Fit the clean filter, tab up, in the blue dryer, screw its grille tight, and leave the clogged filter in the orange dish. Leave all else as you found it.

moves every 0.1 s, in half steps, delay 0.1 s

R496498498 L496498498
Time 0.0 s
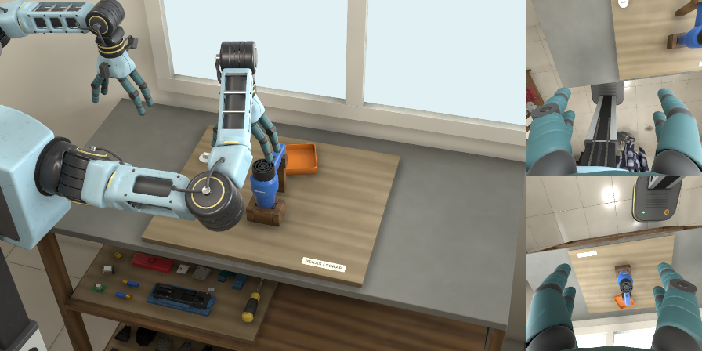C542 R479763570500600500410500543112t519434631i519566631m481566631r481434631e467741502 L404764618500600500590500457112t519566631i519434631m481434631r481566631e330720632

B501498499
B502493497
L498500499 B504486495
B506478492
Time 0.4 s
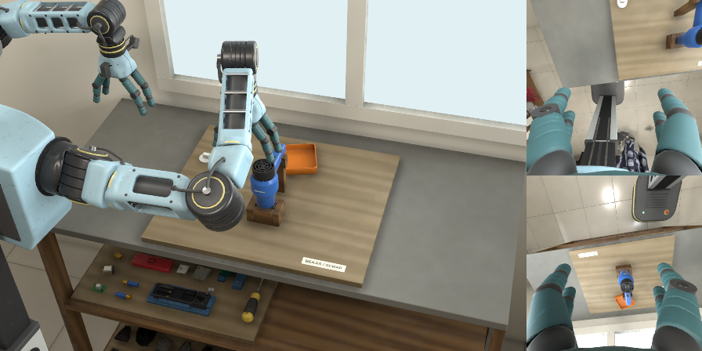C542 R481763569500600500410500544112t519434631i519566631m481566631r481434631e470741501 L407764617500600500590500456112t519566631i519434631m481434631r481566631e334720632

B507471489
B509465487
B511460485
B512455482
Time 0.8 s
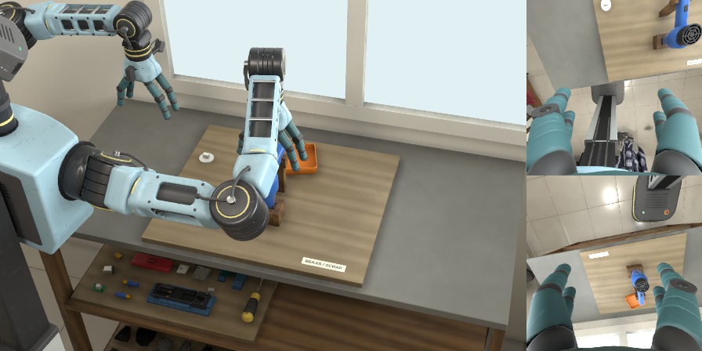C542 R496763562500600500412500547112t519434631i519566631m481566631r481434631e479741495 L423764612500600500588500453112t519566631i519434631m481434631r481566631e346721630

B512450481
B513446480
B514444479
B515442478
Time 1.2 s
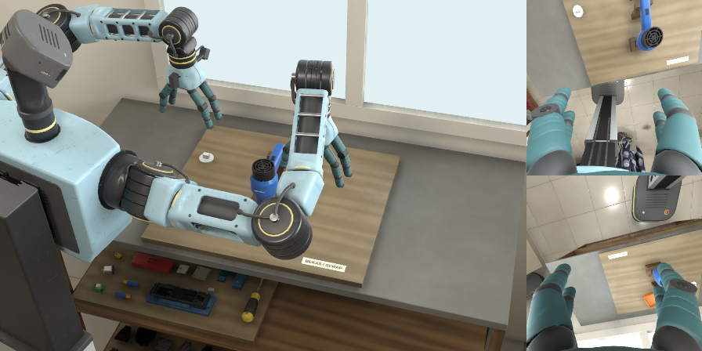C542 R523763546500600500415500553112t519434631i519566631m481566631r481434631e504741479 L453764601500600500585500447112t519566631i519434631m481434631r481566631e381720623

B515441477
B515441477
B515443478
B514444479
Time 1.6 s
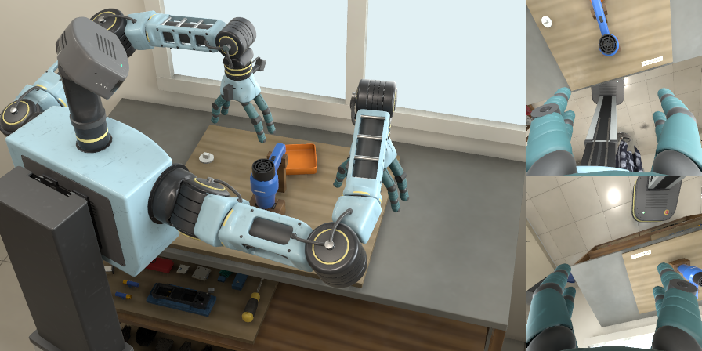C542 R549763528500600500419500558112t519434631i519566631m481566631r481434631e525741463 L484764588500600500581500442112t519566631i519434631m481434631r481566631e413720615

B513447480
B513450481
B512455483
B511460485
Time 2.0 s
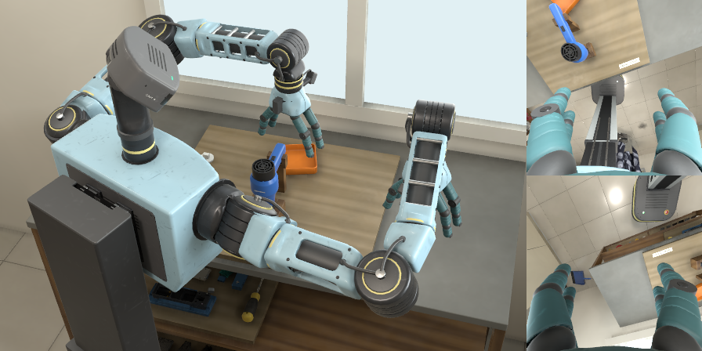C542 R568763513500600500422500562112t519434631i519566631m481566631r481434631e539741451 L506764576500600500578500438112t519566631i519434631m481434631r481566631e433720608

B509466487
B507472489
B506478491
B504485494
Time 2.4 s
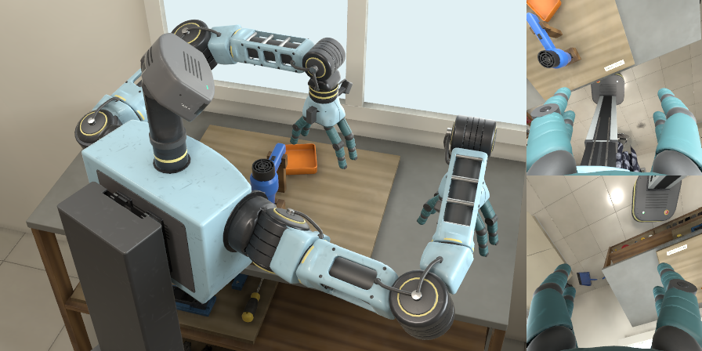C542 R582763502500600500424500565112t519434631i519566631m481566631r481434631e551741440 L522764567500600500576500435112t519566631i519434631m481434631r481566631e452720602

B502493497
hold
hold
R494498501 L494500501
